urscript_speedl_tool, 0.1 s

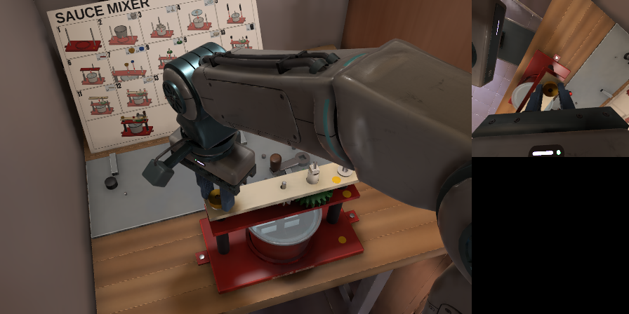R -47 536 366, 1 100 0, -80 0 59, 29. Camera 1599, -3 77 64, 100 4 0

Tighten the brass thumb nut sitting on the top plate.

speedl(in_tool([0.000, 0.000, 0.000, 0.01, -0.02, 2.03]), a=5)
rq_move(255)
